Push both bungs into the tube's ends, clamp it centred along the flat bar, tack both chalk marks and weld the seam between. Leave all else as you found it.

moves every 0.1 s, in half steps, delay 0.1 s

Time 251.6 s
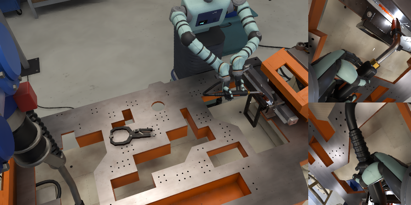C548 R604833547539509408484599503003t513528601i518550602m504538602e540762613 L623834559510526404507404474041t513489605i518436605m504435606e658797655

R498494498
R498494498 L500496502
R498494498 L500494500
R499492496 L500494500
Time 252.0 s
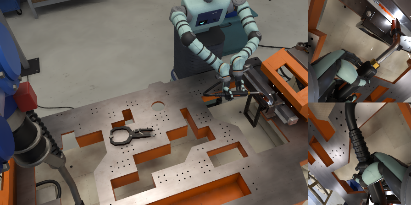C548 R604833546539509408484599503003t513528601i518550602m504538602e540762613 L623834558510526404507404474041t513489605i518436605m504435606e658796655

L500496500
R498494498 L500496500
R498494498
R498494498 L500494502
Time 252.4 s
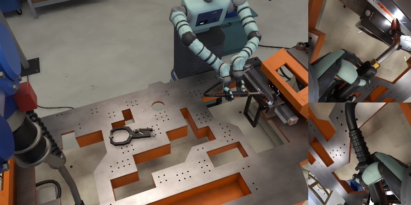C548 R605833545539509408484599503003t513528601i518550602m504538602e541763613 L624834558510526404507404474041t513489605i518436605m504435606e657796654

R498494498 L500494500
R498494498 L500496500
R498494498 L500496502
R500494498 L500494502
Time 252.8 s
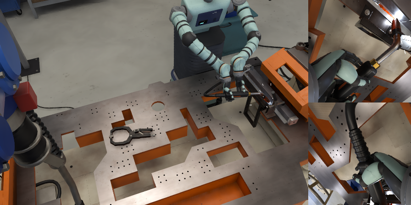C548 R605833545539509408484599503003t513528601i518550602m504538602e541763613 L624834557510526404507404474041t513489605i518436605m504435606e657796654

R499492496 L500494500
L500496500
R498494498 L500496502
R498494498 L500496502
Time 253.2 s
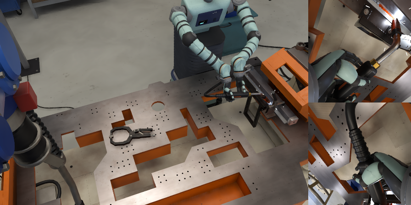C548 R605833544539509408484599503003t513528601i518550602m504538602e542763613 L624834556510526404507404474041t513489605i518436605m504435606e656795654

R497494496 L500494500
R497494496 L500494500
R498494498
R498494498 L500496502
